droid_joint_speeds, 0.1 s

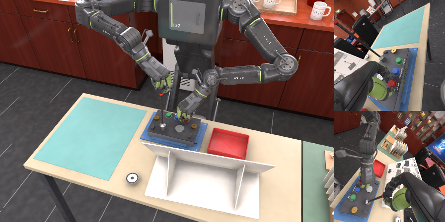R joints 99 29 -94 93 111 -55 -22, 474 5 1080, -1 0 -100, 15 99 0, 13, tips 15 33 124, 24 61 125, 6 61 125, -10 42 56, -22 41 51. L joints 53 49 -83 121 38 -53 35, 391 90 862, 0 0 -100, -71 70 1, 14, tips 15 -32 124, 24 -60 125, 6 -61 125, -10 -42 56, -22 -42 51. Torso joints 471. Base. Camera 1281 319 1789, -68 -24 -69, -32 95 -2

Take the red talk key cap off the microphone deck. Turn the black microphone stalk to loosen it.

[-0.35, -0.53, 0.48, -1.07, 0.62, -1.30, -2.17, 1.00, 0.000, 0.000, 0.000, 0.000, 0.000, 0.000, 0.000, 0.000, 0.000, 0.000, 0.000, 0.000, 0.000, 0.000, 0.000, 0.01, 0.00, 0.00, 0.00, 0.02, 0.00, -0.01, 1.00, 0.000, 0.000, 0.000, 0.000, 0.000, 0.000, 0.000, 0.000, 0.000, 0.000, 0.000, 0.000, 0.000, 0.000, 0.000, -0.002, 0.000, 0.000, 0.00]
